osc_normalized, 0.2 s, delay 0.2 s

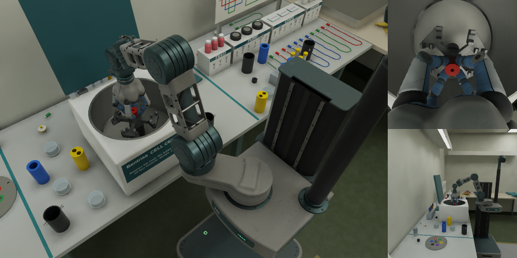R 165 -495 201, 0 0 -100, -75 66 0, 27, tips 0 -23 156, 23 0 156, 0 23 157, -23 0 156. Base. Camera 494 269 1053, -40 -50 -77, -77 64 -1

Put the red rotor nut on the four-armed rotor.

[0.000, 0.001, -0.003, 0.000, -0.001, 0.019, 0.57, 0.000, -0.035, 0.005, 0.042, 0.000, 0.008, 0.000, 0.043, 0.008, -0.042, 0.000, 0.008, 0.000, 0.000, 0.000]
